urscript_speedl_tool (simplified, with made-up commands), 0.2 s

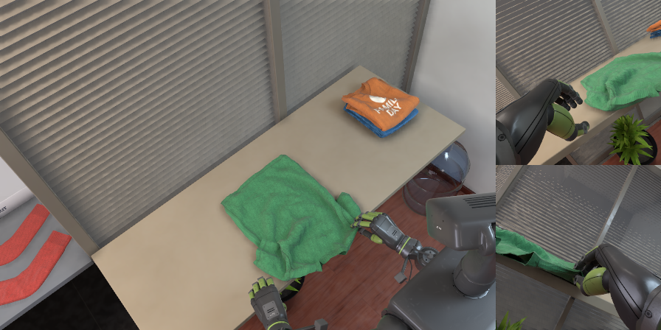R 191 1270 695, -68 55 48, -35 -82 44, 0, tips 16 47 121, 22 57 126, 3 55 124, -13 51 121, -27 52 109. L -71 1224 480, -4 83 55, 38 53 -76, 36, tips 14 -22 124, 21 -73 125, 4 -73 125, -13 -73 122, -28 -75 109. Base. Camera 1290, -9 79 60, 99 12 0

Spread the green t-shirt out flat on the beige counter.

right: speedl(in_tool([0.000, 0.000, 0.000, 0.00, 0.00, 0.00]), a=5)
right: rq_move(255)
right: set_thumb([0.000, 0.000, 0.000])
right: set_index([0.000, 0.000, 0.000])
right: set_middle([0.000, 0.000, 0.000])
right: set_ring([0.000, 0.000, 0.000])
right: set_little([0.000, 0.000, 0.000])
left: speedl(in_tool([-0.081, -0.033, -0.032, -0.46, 0.12, 0.12]), a=5)
left: rq_move(159)
left: set_thumb([0.000, 0.000, 0.000])
left: set_index([0.000, 0.000, 0.000])
left: set_middle([0.000, 0.000, 0.000])
left: set_ring([0.000, 0.000, 0.000])
left: set_little([0.000, 0.000, 0.000])
set_base([0.000, 0.000, 0.00])
